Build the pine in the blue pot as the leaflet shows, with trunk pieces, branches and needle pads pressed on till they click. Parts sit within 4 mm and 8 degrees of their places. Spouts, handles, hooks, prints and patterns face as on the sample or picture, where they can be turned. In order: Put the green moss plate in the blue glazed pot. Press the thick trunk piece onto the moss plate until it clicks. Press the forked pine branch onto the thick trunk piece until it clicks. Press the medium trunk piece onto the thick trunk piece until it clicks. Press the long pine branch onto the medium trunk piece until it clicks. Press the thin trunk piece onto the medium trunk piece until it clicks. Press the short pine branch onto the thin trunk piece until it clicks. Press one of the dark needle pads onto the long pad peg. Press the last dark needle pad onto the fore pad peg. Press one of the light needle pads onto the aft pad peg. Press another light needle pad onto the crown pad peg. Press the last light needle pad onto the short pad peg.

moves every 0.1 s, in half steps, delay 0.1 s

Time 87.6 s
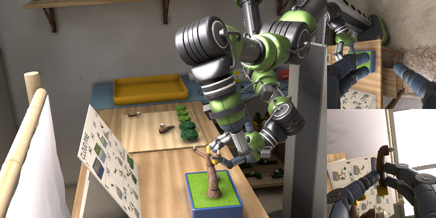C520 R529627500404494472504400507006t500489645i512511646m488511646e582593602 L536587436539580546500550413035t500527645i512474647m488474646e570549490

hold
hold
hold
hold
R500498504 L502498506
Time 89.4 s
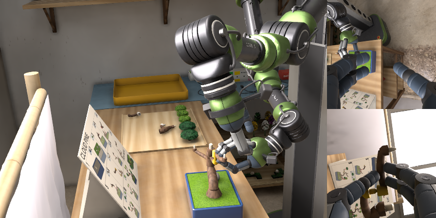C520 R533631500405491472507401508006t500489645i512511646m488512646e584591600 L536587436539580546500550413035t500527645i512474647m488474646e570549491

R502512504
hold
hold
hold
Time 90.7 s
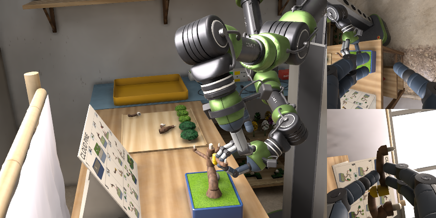C520 R533633500406491468507401508006t500489645i512511647m488512646e583593602 L536587436539580546500550413035t500527645i512474647m488474646e570549491

Rt500497500i500503500m500502500
Rt500497500i500504500m500503500
R502498504t500495500i500506500m500505499
R512498508t500495500i500505500m500505499
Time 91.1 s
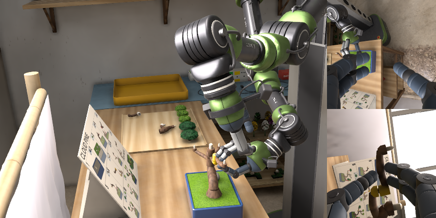C520 R533633500406491468507401508013t500485645i512514647m488516647e583593602 L536587436539580546500550413035t500527645i512474647m488474646e570549491

R524498511m500503500
R541498524i500502500
R548496536 L502500506
R536488561t500499500 L497518519493498499500
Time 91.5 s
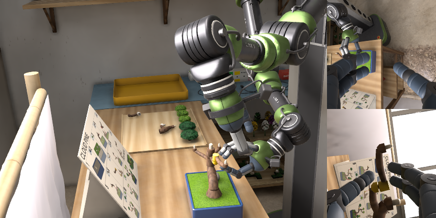C520 R537633502406491468506401508021t500481645i512518647m488519647e585595605 L536587436539580546500550413035t500527645i512474647m488474646e570549491

R518478584 L490540539483498496500
R484468607 L481564564471496497500
R455458621 L476576586461494499500
R430454627 L476580603455490506500
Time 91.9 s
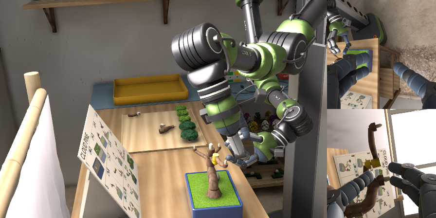C520 R538629519406492468506400508022t500480645i512519647m488519647e584605624 L533596444539585535502537407035t500527645i512474647m488474646e570565500

R416454624 L480578617453490513500
R407460619 L486570625457488520500
R400466612 L490560630459490526500
R393476606 L491552634464492533500
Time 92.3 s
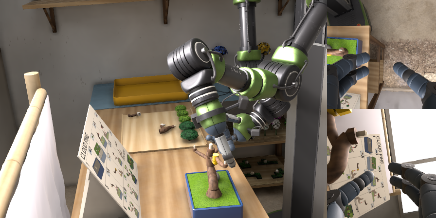C520 R522622539406492468506400508022t500480645i512519647m488519647e580610645 L529609464528595513506512401035t500527645i512474647m488474646e577588521

R392486600 L493548638468494537500
R404496586 L495546637475496539500
R422502568 L496542630482498540500
R451502543 L497536612491502534500
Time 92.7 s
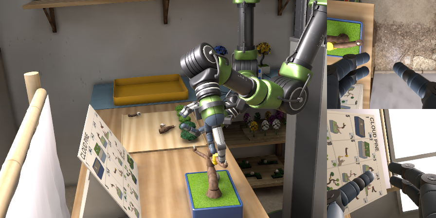C520 R505621554406491468506401508022t500480645i512519647m488519647e581611657 L527617487505600496508496400035t500527645i512474647m488474646e592603540

L499530590495504528500
L499518555499502518500
L501510528
hold
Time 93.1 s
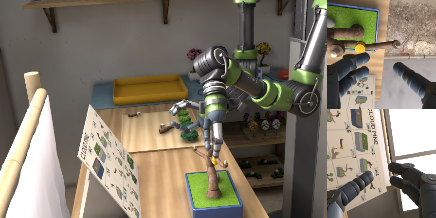C520 R502621557406491468506401508022t500480645i512519647m488519647e581611659 L527621498493600494508494400035t500527645i512474647m488474646e601607547

hold
hold
hold
hold
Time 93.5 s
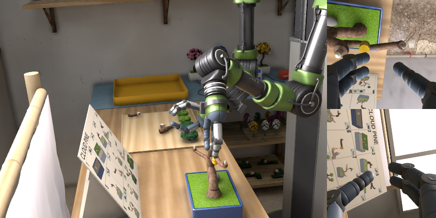C520 R502621557406491468506401508022t500480645i512519647m488519647e581611658 L527622499492600494508495400035t500527645i512474647m488474646e601607547

L502498499
R504500500
hold
hold
hold
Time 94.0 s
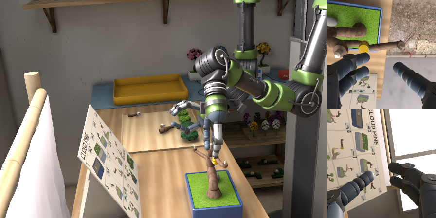C520 R502621557406491468506401508022t500480645i512519647m488519647e581611658 L527622498492600494508495400035t500527645i512474647m488474646e601607547

R501498502 L501508502498502501500
L502520504
L503528503
L503530503
L505530502
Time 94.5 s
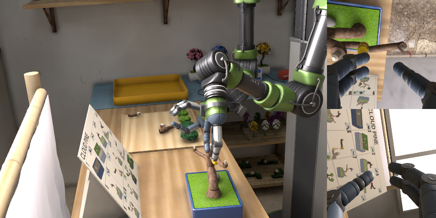C520 R502621557406491468506401508022t500480645i512519647m488519647e581611658 L527625498492599494507494400035t500527645i512474647m488474646e603608548

L506532504
L506536504499500498500i500498501
L505538502
L506536500i500492504
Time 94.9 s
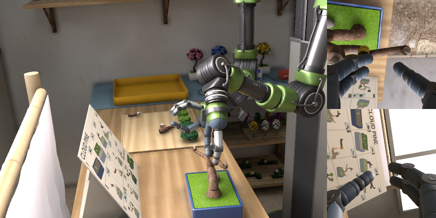C520 R503621557406491468507401508022t500480645i512519647m488519647e581611658 L527628499492599494507494400032t500527645i512481642m488474646e604608549

L505528496i500488507
L503514497i500483509
L498498496i500479510
L497482499i500476510
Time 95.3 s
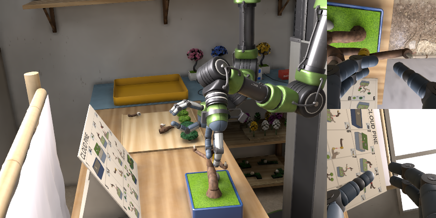C520 R503621557406491468507401508022t500480645i512519647m488519647e581611658 L527629499493600494507494400029t500527645i512486641m488474646e604608549

L496470500i500474509
L497462503i500474507
L500460504i500480504
L502470504i500499499
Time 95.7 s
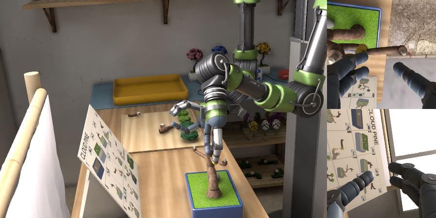C520 R502621556406491468506401508022t500480645i512519647m488519647e581611658 L526624498493600494507494400041t500527645i512462651m488474646e601607548

L503482503i500512497
Li500514496
Li500510497
hold
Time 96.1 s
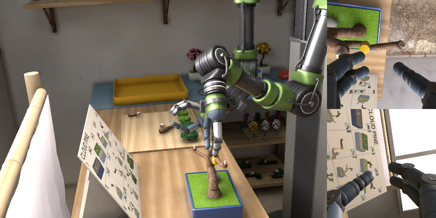C520 R502621557406491468506401508022t500480645i512519647m488519647e581611659 L527621499493600493507494400037t500527645i512471648m488474646e601607548

L500500500
L501510497i500501500
L504522494501498502500
L504530494
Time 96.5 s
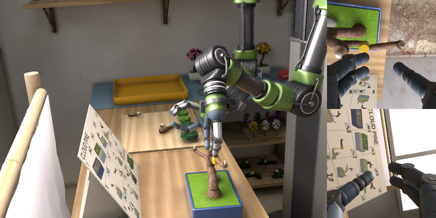C520 R502621557406491468506401508022t500480645i512519647m488519647e581611658 L527622498493600493507494400036t500527645i512474647m488474646e601607548

L505534496
L504536500
L505536502
L506538504
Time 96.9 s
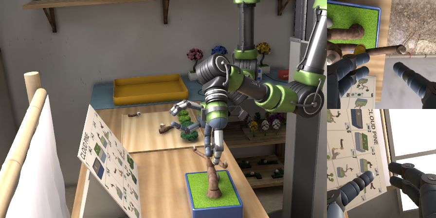C520 R503621557406491468507401508022t500480645i512519647m488519647e581611658 L527627498492599494508494400035t500527645i512476645m488474646e603608548

L507544501
L507542497i500496504
L507534495i500493507
L504518494i500489509
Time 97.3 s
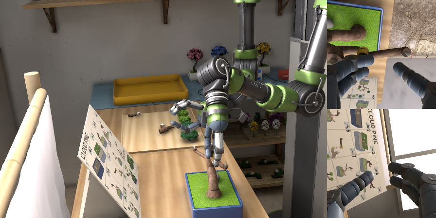C520 R503621557406491468507401508022t500480645i512519647m488519647e581611658 L527629498492599494508495400030t500527645i512484639m488474646e604608548

L500502494i500484510
L498484494i500481511
L497470497i500479509
L496462502i500479507
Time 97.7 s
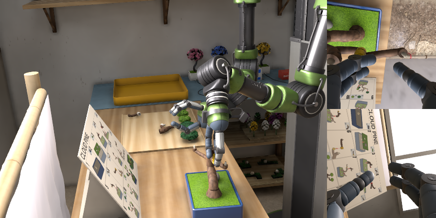C520 R502621557406491468506401508022t500480645i512519647m488519647e581611658 L528627497492600494508495400032t500527645i512481646m488474646e603608548

L498460505i500481504
L502468504i500498499
Li500508496
Li500511496
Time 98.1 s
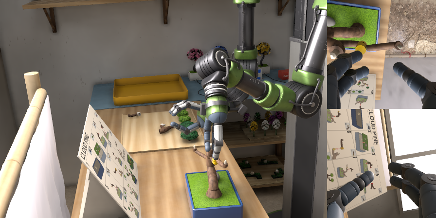C520 R502621557406491468506401508022t500480645i512519647m488519647e581611658 L527621497492599494508494400040t500527645i512464650m488474646e601607547

Li500508497
hold
hold
hold
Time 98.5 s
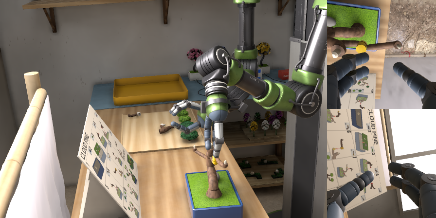C520 R502621557406491468506401508022t500480645i512519647m488519647e581611658 L527621497492599494508494400035t500527645i512474647m488474646e601607547

L499510509
L499522513
L498532516
L500534511499500498500
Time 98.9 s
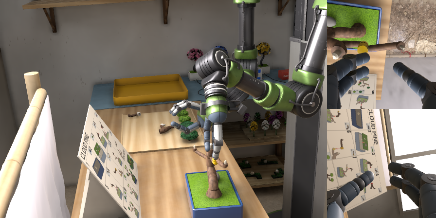C520 R502621557406491468506401508022t500480645i512519647m488519647e581611658 L526625499492599494508494400035t500527645i512474647m488474646e602607548

L503536507
L504536505
L506542504
L509546501i500497503
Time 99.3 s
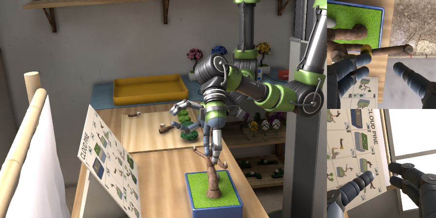C520 R503621557406491468507401508022t500480645i512519647m488519647e581611658 L526627500492600494508494400033t500527645i512479642m488474646e603608549

L509544496i500495505
L508538494i500492508
L507524491i500489509
L504510490i500487510
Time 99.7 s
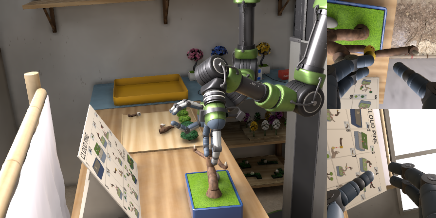C520 R502621558406491468507401509022t500480645i512519647m488519647e581611658 L526628501493600494508495400032t500527645i512481640m488474646e603608549

L504492490i500486511
L501478493i500485510
L503470497i500486507
L503466501
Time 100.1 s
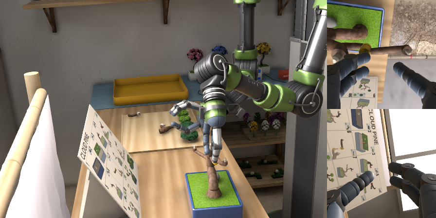C520 R502621556406491468506401508022t500480645i512519647m488519647e581612658 L526625499493600494508495400038t500527645i512470651m488474646e602607548

L503472503i500497500
L502482504i500506496
Li500508495
Li500507496
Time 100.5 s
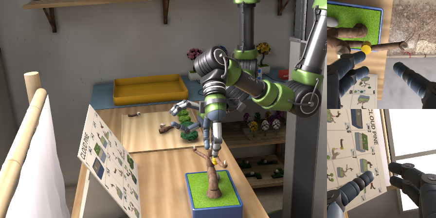C520 R502621557406491468506401508022t500480645i512519647m488519647e581611658 L526621499493600493508494400037t500527645i512471648m488474646e601607548

hold
hold
hold
L503508497
L504518494501502502500
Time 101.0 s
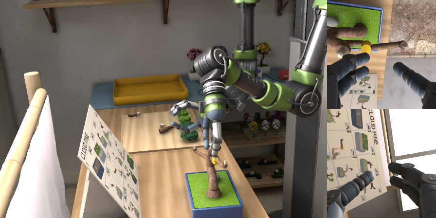C520 R502621557406491468506401508022t500480645i512519647m488519647e581611658 L526621499493600493508494400035t500527645i512474646m488474646e601607548

L505526491
L504528494
L506528498
L504528500
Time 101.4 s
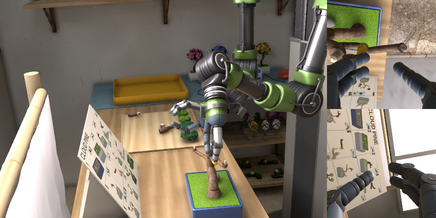C520 R502621557406491468506401508022t500480645i512519647m488519647e581611658 L527626498492600494507494400035t500527645i512474646m488474646e603608548

L505530502
L505536502
L507542501i500497503
L508546499i500495505
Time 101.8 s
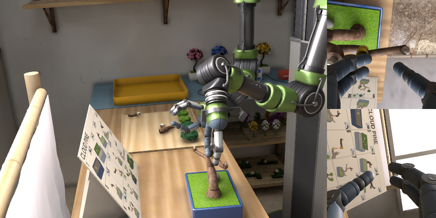C520 R502621557406491468507401508022t500480645i512519647m488519647e581611658 L527628499492599494507495400033t500527645i512479642m488474646e604608548

Li500491507
L505536496i500486509
L502520495i500481511
L498504496i500477512
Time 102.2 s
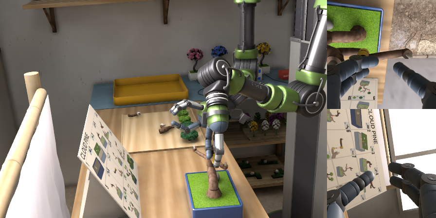C520 R503621557406491468507401508022t500480645i512519647m488519647e581611658 L528629499492600494507495400028t500527645i512488639m488474646e604608549

L496486495i500473513
L495472498i500471511
L496462502i500471508
L498460505i500475504
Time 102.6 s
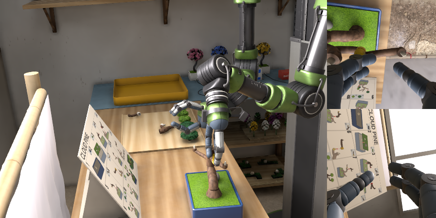C520 R502621556406491468506401508022t500480645i512519647m488519647e581611658 L527625497492600494507495400037t500527645i512470650m488474646e602607547

L500470506i500489500
Li500509496
Li500515496
Li500513496
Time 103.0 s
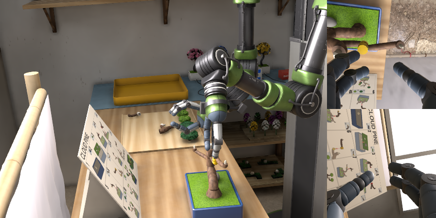C520 R502621557406491468506401508022t500480645i512519647m488519647e581611659 L527621498492600494507494400040t500527645i512464649m488474646e601607547

Li500507498
hold
hold
L502508504
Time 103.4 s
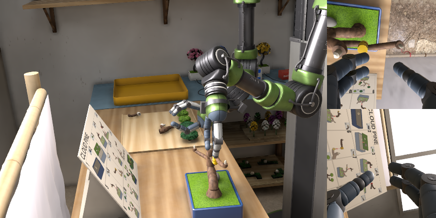C520 R502621557406491468506401508022t500480645i512519647m488519647e581611658 L527621498492599494507494400036t500527645i512474647m488474646e601607547

L500518506
L500526506500498500500
L500528506
L502528504
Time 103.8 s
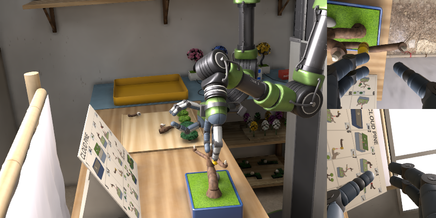C520 R502621557406491468506401508022t500480645i512519647m488519647e581611658 L526625498492599494508494400036t500527645i512474647m488474646e602607548

L503528503
L505528502
L507534501
L507536501i500495503
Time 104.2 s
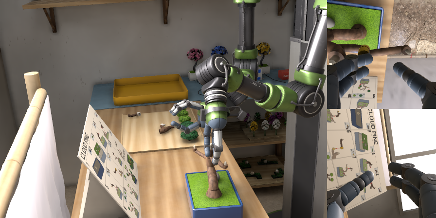C520 R503621557406491468507401508022t500480645i512519647m488519647e581611658 L527628499492599494508495400032t500527645i512480643m488474646e604608548

L506538500i500492505
Li500488507
Li500483509
Li500479511
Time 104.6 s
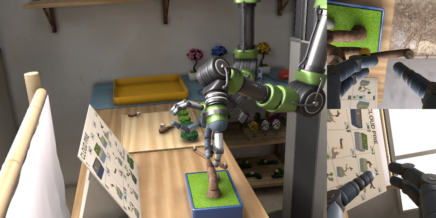C520 R503621557406491468507401508022t500480645i512519647m488519647e581611658 L527629499492600494508495400029t500527645i512487639m488474646e604608549

Li500475512
L502528499i500472512
Li500469512
Li500468511
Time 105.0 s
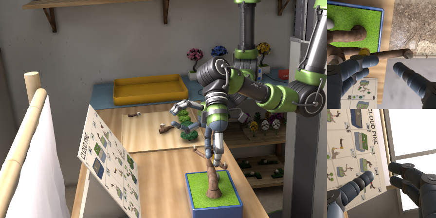C520 R503621557406491468507401508022t500480645i512519647m488519647e581611658 L527629499492599494508494400029t500527645i512488641m488474646e604608549

Li500466510
Li500465510
L499524498i500463509
L499512498i500462509
L497496499i500460508
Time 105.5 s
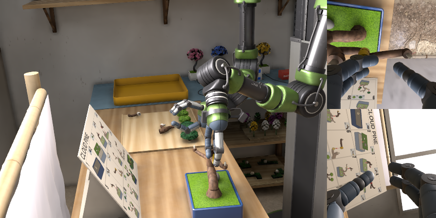C520 R503621557406491468507401508022t500480645i512519647m488519647e581611658 L527628499492600494508494400029t500527645i512486642m488474646e604608548

L496480502i500460507
L495470504i500461505
L499464507498500501500i500467502
L500468506i500480499
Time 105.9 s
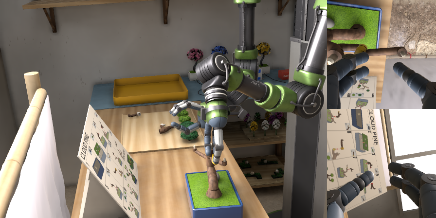C520 R502621556406491468506401508022t500480645i512519647m488519647e581612658 L526624498493600494507495400047t500527645i512451650m488474646e602607548

Li500515499
Li500526498
Li500525498
Li500515498
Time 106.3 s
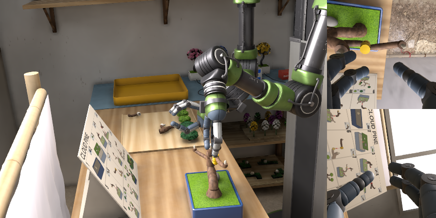C520 R502621557406491468506401508022t500480645i512519647m488519647e581611659 L527621499492599493508494400040t500527645i512464648m488474646e601607548

hold
hold
L505498507503516501500t500496500i500505499m500504500
L507498510503532503500i500505500
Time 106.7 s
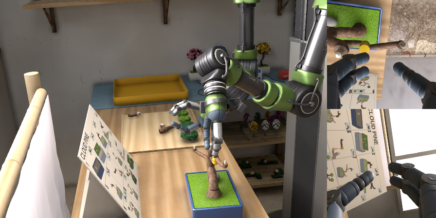C520 R502621557406491468506401508022t500480645i512519647m488519647e581611658 L526621499492599493507494400035t500527645i512474647m488474646e601607548

L511496515506552504500t500499500i500501500m500500501
L514496518507566506500t500493498i500506499m500505499
L515494520507574506500t500499500i500501500m500502500
L515496520508576508500t500494498i500505498m500505498
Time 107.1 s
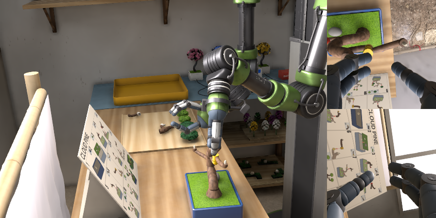C520 R502621557406491468506401508022t500480645i512519647m488519647e581611658 L528621501489599500477498403026t500521645i512479646m488478646e608609549

L512496519507568506500t500502501i500499500m500500501
L509496516507556506500
L507496510503534503500i500498501
hold
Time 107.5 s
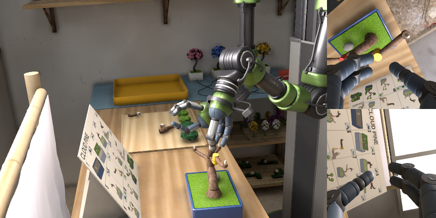C520 R502621557406491468506401508022t500480645i512519647m488519647e581611658 L530620504488599509442500419025t500522645i512479646m488479647e612610549

hold
hold
L501514502506500504500
L499530503511502506500
